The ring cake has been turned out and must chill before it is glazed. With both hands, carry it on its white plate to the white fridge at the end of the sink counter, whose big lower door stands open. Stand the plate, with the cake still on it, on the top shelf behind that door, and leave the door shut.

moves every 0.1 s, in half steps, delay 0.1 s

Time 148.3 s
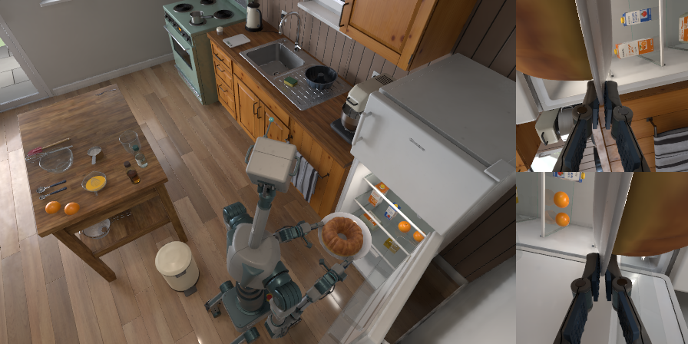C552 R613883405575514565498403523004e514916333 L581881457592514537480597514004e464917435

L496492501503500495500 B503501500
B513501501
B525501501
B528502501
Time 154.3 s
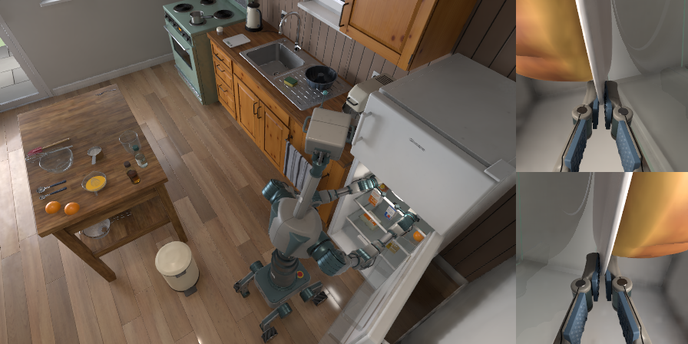C552 R736887491573515567498403524004e630890409 L703885542591515538479597512004e575885502

L497490505
R498488494
hold
hold
hold
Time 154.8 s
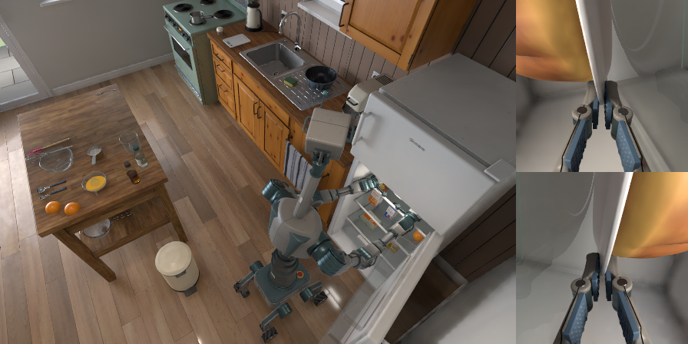C552 R736888491573516566498403525004e630889410 L704885542591515538479597512004e576884502

R498490494499500498500 L488490504502498499500
R497494492497500500500 L488494504500498500500
R497496492496502501500 L490498503500500503500
R495498494495502504500 L489500506500500503500
R496496495495502504500 L489500506500498503500
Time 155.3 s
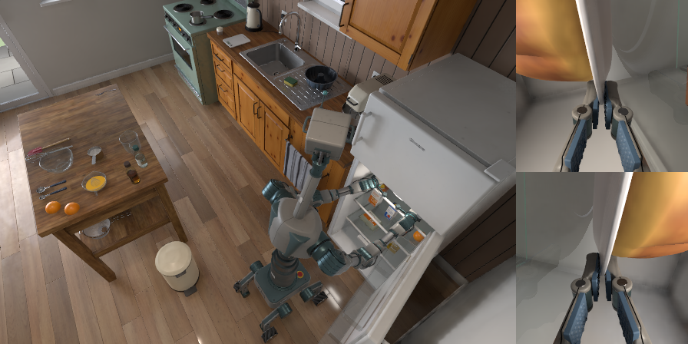C552 R736889491572520566502404527004e630889410 L704887542590520538475596510004e576884502

R497500492495502504500 L488502504499498506500
R497502492495502504500 L490502503499498506500
R498502494495502507518 L491502505496498508518
L492502506
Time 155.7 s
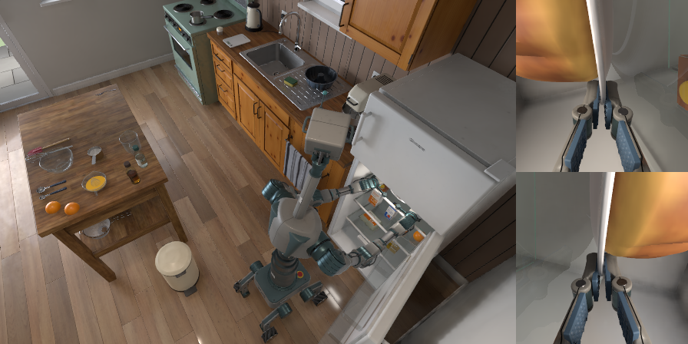C552 R736890491572524565506404529004e631888411 L703888542590522538473596508004e576883503

hold
L493500501500500503500
hold
L497502500
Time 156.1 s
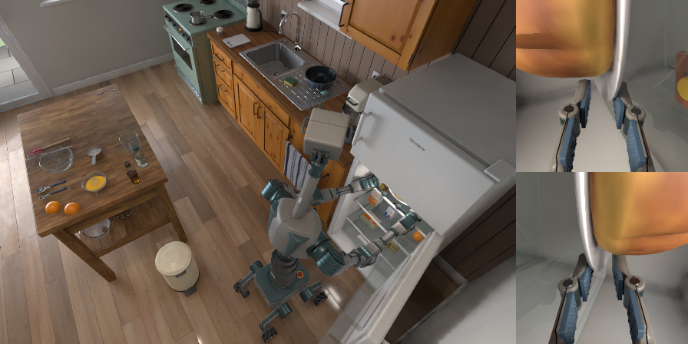C552 R736890490572526564508405530022e631888411 L703888543589525538470595507024e576883503

hold
hold
R496498495498502501500 L491498502500498500500
R496496488498506501500 L484496505500494500500
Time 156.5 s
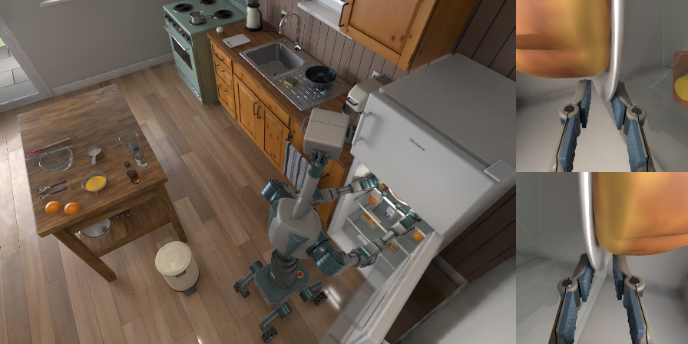C552 R736891490572526564508405530022e630888412 L703889543589526538469595507023e576883503

R496494475500510500500 L475496510500490500500
R494494469499512498500 L469494512500486500500
R486492470499512498500e480518501 L464492506500486500500
R476488476500510500500e476520501 L460488498500490500500
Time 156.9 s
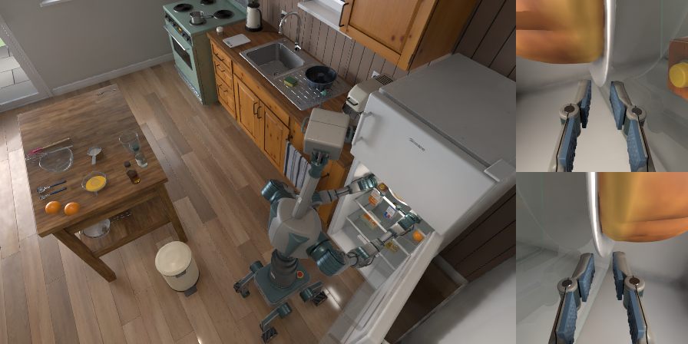C552 R735890485576527559510405530023e626892412 L697888544585526545469595505023e573888499

R459484481500508500500e467526503 L456484486500494500500
R444480488 L453478473
R432478488 L444478465e466536483
R425478480 L439480462e459538484
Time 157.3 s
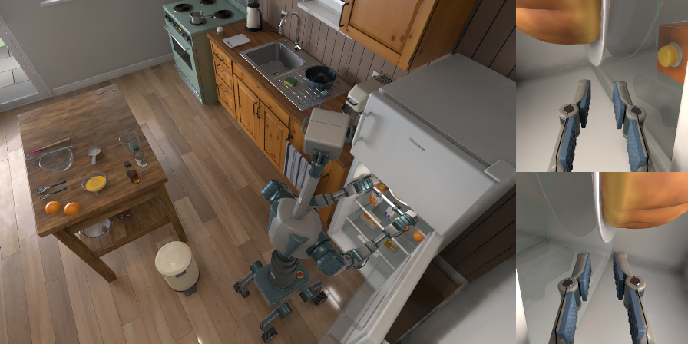C552 R726888481579527555512405530024e617900411 L688886540584526548469595503024e566896496

R420484469 L428484458e453540479
R412486463 L419486452e446544471
R410486457 L415488450e442542469
R410488457 L413488452e441538468
